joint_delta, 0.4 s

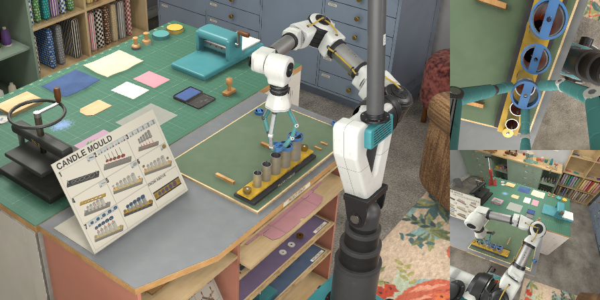R joints 118 15 -86 113 -68 91 111, 322 76 1006, -1 0 -100, -98 22 1, 41, tips 0 -26 199, 24 14 199, -23 14 199. Torso joints 257. Base. Camera -804 1681 2275, 54 -64 -55, -76 -65 1

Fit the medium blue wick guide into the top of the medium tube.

R480499484510479483502485t500507499i491495498m510495497 B500500500
